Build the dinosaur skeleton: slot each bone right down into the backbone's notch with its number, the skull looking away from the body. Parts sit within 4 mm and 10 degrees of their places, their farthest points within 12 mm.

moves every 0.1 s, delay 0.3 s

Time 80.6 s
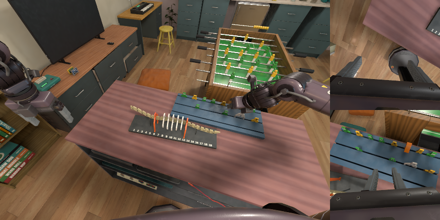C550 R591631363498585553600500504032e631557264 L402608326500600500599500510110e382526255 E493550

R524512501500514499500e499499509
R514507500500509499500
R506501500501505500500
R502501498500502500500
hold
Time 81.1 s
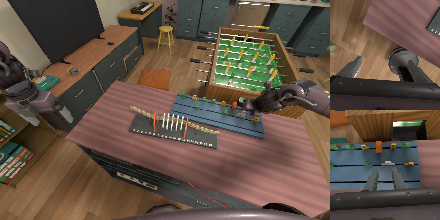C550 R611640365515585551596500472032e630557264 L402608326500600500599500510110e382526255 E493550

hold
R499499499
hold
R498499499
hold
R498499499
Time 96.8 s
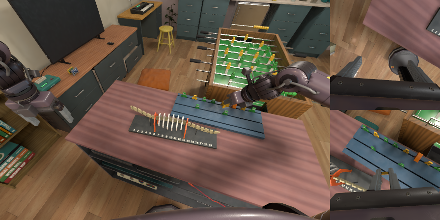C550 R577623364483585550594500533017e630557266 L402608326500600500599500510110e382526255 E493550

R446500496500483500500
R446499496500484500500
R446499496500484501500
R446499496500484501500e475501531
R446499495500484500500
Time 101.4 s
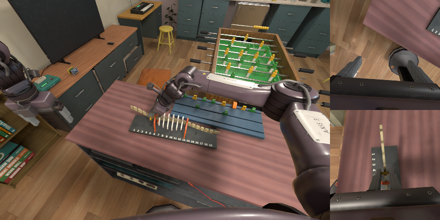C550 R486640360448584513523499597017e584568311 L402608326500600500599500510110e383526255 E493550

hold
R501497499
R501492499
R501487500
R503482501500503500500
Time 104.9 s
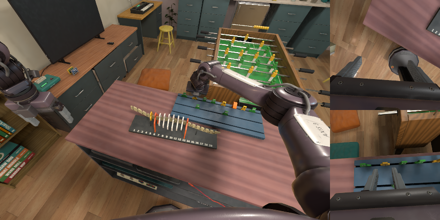C550 R553648404516585550595500470032e586572309 L402609325500600500599500510110e383526255 E493550

R502506503
R503513506
R504520510
R505523513
R505521512
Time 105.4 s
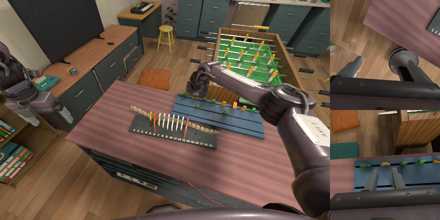C550 R553649405516585550595499470032e584572309 L402608325500600500599500510110e383526255 E493550

R504516509501500500468
R503510504
R502504500
R501500499
hold
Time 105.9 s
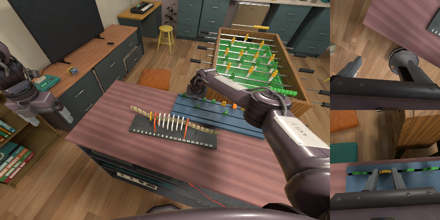C550 R555660412516585550595499470032e574576311 L402609325500600500599500510110e383526255 E493550

hold
hold
hold
R501493498500500501500
R501485498
R501473497500499500500
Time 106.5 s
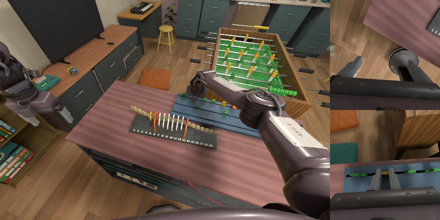C550 R555662413517585550595499470017e572577311 L402608325500600500599500510110e383526255 E493550

R499464496500497500500
R493457493500492500500
R486456488500487500500
R479456483500484500500
R473458479499482501500e517480497
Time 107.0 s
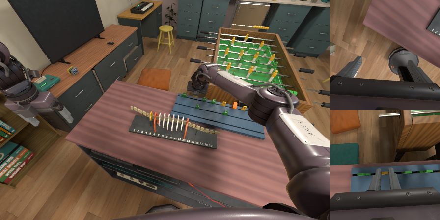C550 R555651412515585551596500472017e579572311 L402609325500600500599500510110e383526254 E493550

R470464478499482501500
R470473477499482500500
R469484477500481500500
R469493477500481500500
R469498477500481500500
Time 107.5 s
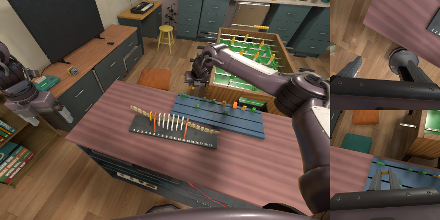C550 R542628404499585553600500502017e591562309 L402608325500600500599500510110e382526255 E493550

R470499477500481500500
R470500476500481501500
R470500476500481501500
R470499477500482500500
R469499477500482500500
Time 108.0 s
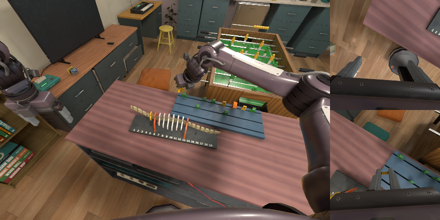C550 R524624392481585549593500537017e594561307 L402608325500600500599500510110e383526255 E493550

R469499477500481500500
R470500476500481500500
R470499476500482501500
R470499476499482501500
R470499477499481500500
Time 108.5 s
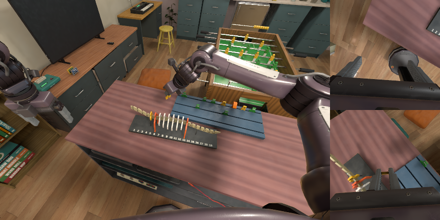C550 R507624379464585539574500568017e592561308 L402608326500600500599500510110e383526255 E493550

R471499477500481500500
R473499478500481500500
R477499481500482500500
R484499486500486501500
R491499491500490501500
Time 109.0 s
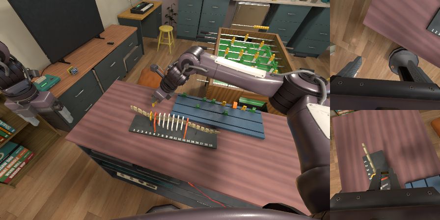C550 R490624367453585524545500589017e586561311 L402608326500600500599500510110e383526255 E493550

R497499495
hold
R501500499500500500500
hold
hold
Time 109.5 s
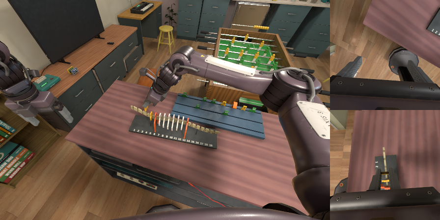C550 R481624361448585512523500597017e581560313 L402608325500600500599500510110e383526255 E493550

R502506499
R502512499
R501515499
R501514499501500500500
R501513499
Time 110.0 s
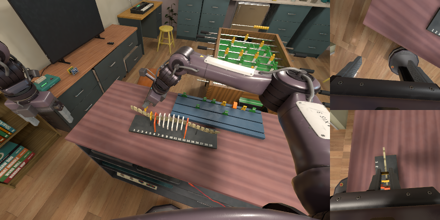C550 R481625361448585512523500597017e581561313 L402608326500600500599500510110e383526255 E493550

R502511499
R501508499
R501507498
R501507499
R500507499
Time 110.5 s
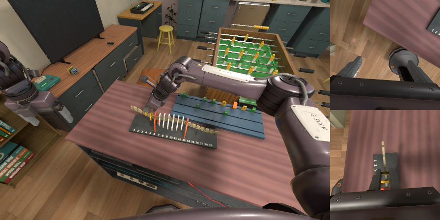C550 R481633361448585512523500597017e580564312 L402608325500600500599500510110e383526255 E493550

R500506499
R501505499
R502506499
R502506499
R502504498
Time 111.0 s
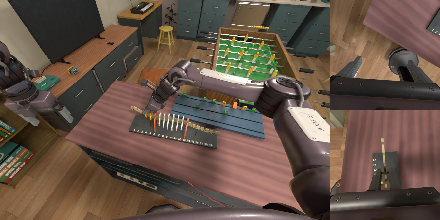C550 R481636361448585512523500597017e579566312 L402608326500600500599500510110e383526255 E493550

hold
hold
R502502498499500499511
R502501498499500499515
R502500498
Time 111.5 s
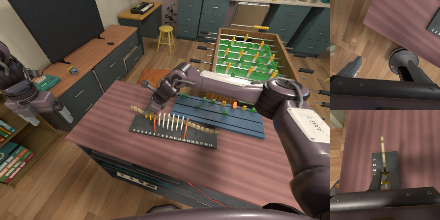C550 R481638361448584513523499597017e580567313 L402608326500600500599500510110e383526255 E493550

hold
R501500499
R501498499
R501493499
R502489499
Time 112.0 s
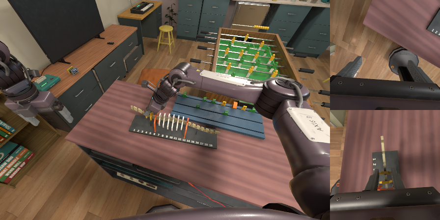C550 R481638361449585512523500597032e580567312 L402608326500600500599500510110e383526255 E493550

R506486500500503501500
R512486502500507501500
R523491505500512500500
R533497508500516500500
R541499510500518500500
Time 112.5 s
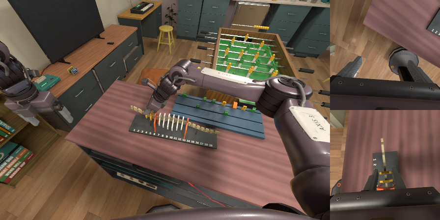C550 R482634361448585513525500597032e581565312 L402608325500600500599500510110e383526255 E493550

R546499511500518500500e527497488
R547500511500518500500
R547500511500518500500
R547499511500518500500
R547499511500518500500
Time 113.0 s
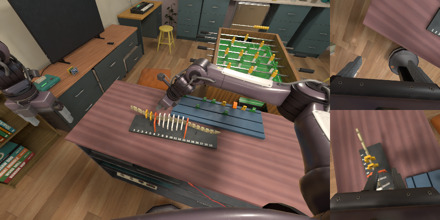C550 R500632366454585527552500586032e595565307 L402608326500600500599500510110e383526255 E493550

R547500511500518500500
R547499511500518499500
R547499512500518499500
R547500511500518500500
R547500511500518500500
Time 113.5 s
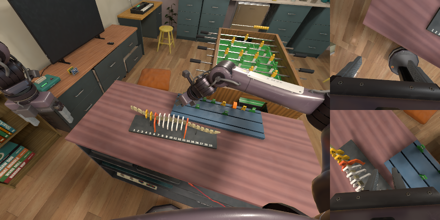C550 R526632373466585541578501563032e608565298 L402608326500600500599500510110e383526255 E493550

R547499511500518500500
R547500511500518500500
R547502511500518499500
R547507511500518499500e503498497
R546512511501518500500
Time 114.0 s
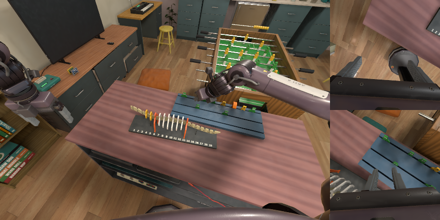C550 R552632379483585550595500532032e615564290 L402608326500600500599500510110e382526255 E493550

R546518511501518500500
R546523510500518500500
R542522509500518499500
R537519508500517499500
R526513505500514500500
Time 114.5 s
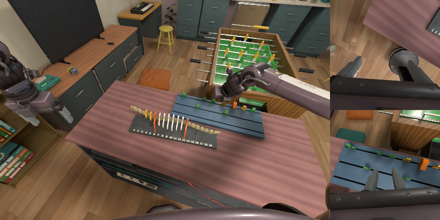C550 R578638386501585553600500498032e618564287 L402608326500600500599500510110e382526255 E493550

R515507502501510500500
R507503500501505500500
R502500499
hold
hold
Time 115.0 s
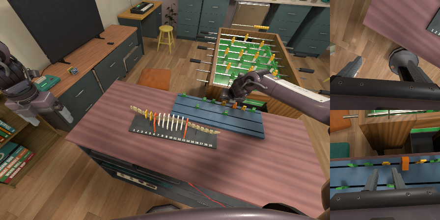C550 R595647390516585550595500470032e616568288 L402608326500600500599500510110e382526255 E493550

hold
hold
R499498499
hold
R499499499
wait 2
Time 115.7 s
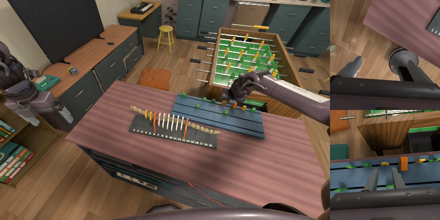C550 R596647390517585550595500469032e616568289 L402608326500600500599500510110e382526255 E493550

R500499499
R501503501
R502509505
R503516509
R504522512
R504524512
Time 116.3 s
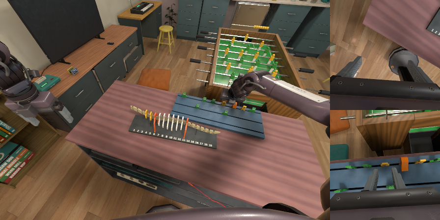C550 R596649391517585550595500469032e615568289 L402608326500600500599500510110e382526255 E493550

R504519510
R503512507500501500468
R502507503
hold
hold
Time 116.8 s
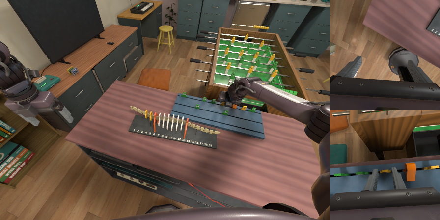C550 R598660397517585550595500468032e609573294 L402608325500600500599500510110e382526255 E493550

R500499499
hold
hold
hold
hold
hold
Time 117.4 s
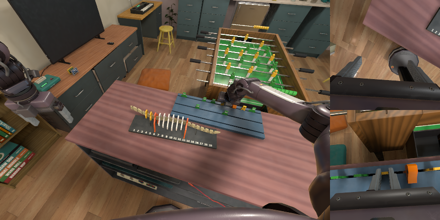C550 R598662398517585550595500468017e607574296 L402608326500600500599500510110e382526255 E493550

R500499498
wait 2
R500493498
R500486498
R499474498500499500500
R497465497500497500500
R488459496500493500500
R479459493500488500500
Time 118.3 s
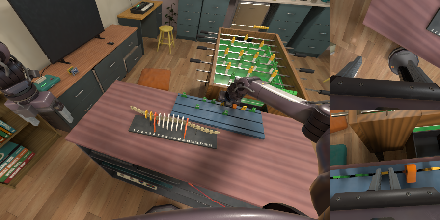C550 R598659398517585550595500468017e608573295 L402608325500600500599500510110e382526255 E493550

R470460490500486500500e507483497
R464462488500485500500
R460465487499485500500
R459467487499485500500
R456473486500484500500
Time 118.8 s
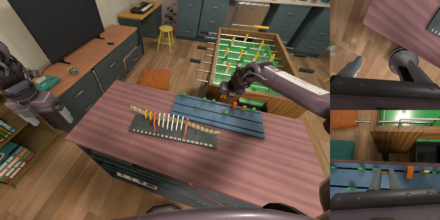C550 R589638396509585552599500484017e614564291 L402608326500600500599500510110e382526255 E493550

R453479486500483500500
R451488485500482500500
R451495484500482501500
R451499484500482501500
R451499484500482500500
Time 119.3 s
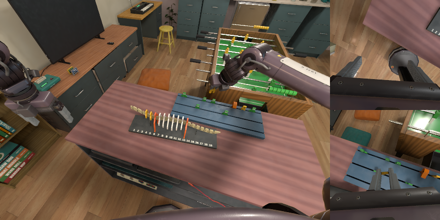C550 R566622389493585552599499514017e614559292 L402608326500600500599500510110e382526255 E493550

R451500484500482500500e484500514
R451500484500482500500e484498514
R450499484500482500500
R451499483499482500500
R451499483499482501500
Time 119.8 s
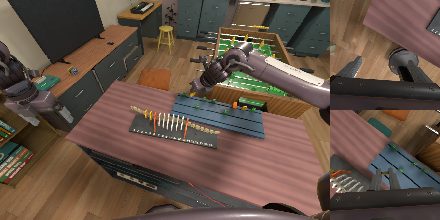C550 R538621381476585547588499547017e609560297 L402608326500600500599500510110e382526255 E493550

R452499484500482501500
R452499484501483500500
R452499484500483500500
R452499484500482500500
R452499484500482501500
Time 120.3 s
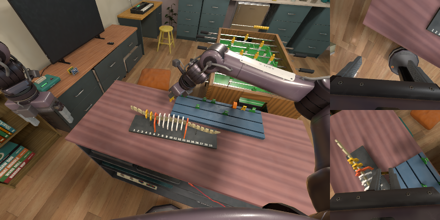C550 R510621373461585535567500574017e598560305 L402608326500600500599500510110e383526255 E493550

R456499485500482501500
R463499487500483500500
R475499490500486500500
R485499493500490500500
R495499496500495501500
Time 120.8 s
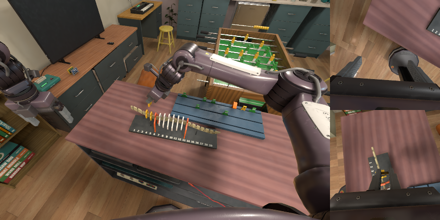C550 R484621365451585520538500593017e582560313 L402608325500600500599500510110e383526255 E493550

R500499498
hold
hold
hold
hold
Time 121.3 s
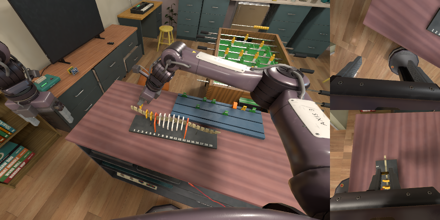C550 R476621362449585512523500597017e575559314 L402608325500600500599500510110e383526255 E493550

hold
R502499499
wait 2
R502500499
hold
R502503499
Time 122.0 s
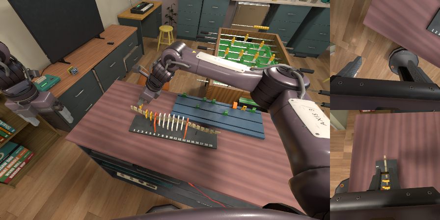C550 R476621362449585512523500597017e575559314 L402608325500600500599500510110e383526255 E493550

R502509499
R502513499
R501514499501500500500
R501513499
R501512499
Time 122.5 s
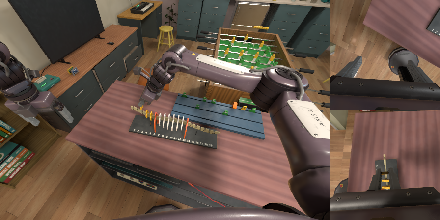C550 R476624362449585512523500597017e575560314 L402608325500600500599500510110e383526255 E493550

R501510499
R501508498
R502507499
R501506499
R500506499
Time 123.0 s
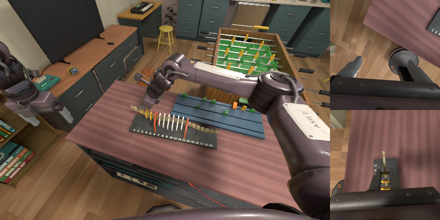C550 R476631363449585512523499597017e574564314 L402608326500600500599500510110e383526255 E493550

R501506499
R502509499
R502512499
R502513499
hold
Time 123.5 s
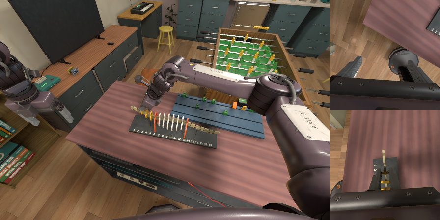C550 R475633363448585513523499597017e574565315 L402608326500600500599500510110e383527256 E493550

hold
R501509499499501498500
R501495498499501498500
R502495498
R504495498
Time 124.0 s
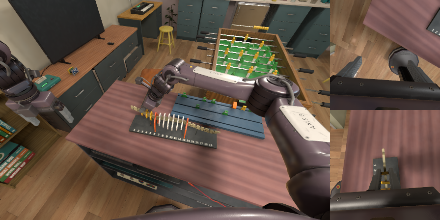C550 R475635363448585512523500597017e574566314 L402609326500600500599500510110e383526256 E493550

R503497498
R502500498
R502501499
R502502499
R502505499
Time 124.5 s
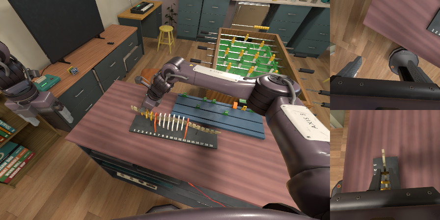C550 R476634362449585512523500597017e574565314 L402608325500600500599500510110e383526255 E493550

R502506498
R502504498
hold
hold
R502502499499499499511
